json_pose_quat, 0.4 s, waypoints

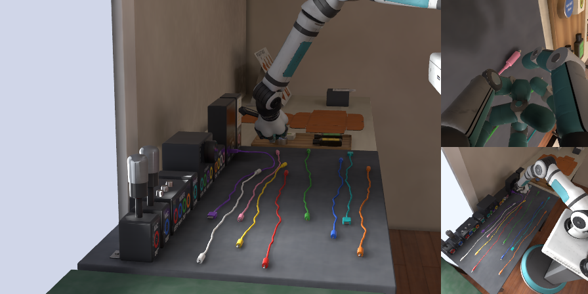R 608 -417 61, 0 -73 -68, -95 -21 23, 22, tips 0 11 128, 27 -9 147, 17 23 147, 14 -9 109, 21 8 85. Base. Camera 361 1780 519, 19 -96 -21, -98 -19 0
{"arm": {"position": [0.608, -0.417, 0.061], "rotation": [0.322, 0.743, -0.538, 0.234], "gripper": 0.022, "thumb": [0.000, 0.011, 0.128], "index": [0.027, -0.009, 0.147], "middle": [0.017, 0.023, 0.147], "ring": [0.014, -0.009, 0.109], "little": [0.021, 0.008, 0.085]}, "base": [0.000, 0.000, 0.000]}

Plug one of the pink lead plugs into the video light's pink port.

{"arm": {"position": [0.597, -0.453, 0.015], "rotation": [0.292, 0.789, -0.475, 0.258], "gripper": 0.036, "thumb": [0.000, 0.028, 0.102], "index": [0.028, -0.009, 0.147], "middle": [0.016, 0.023, 0.147], "ring": [0.012, -0.017, 0.093], "little": [0.020, 0.006, 0.093]}}
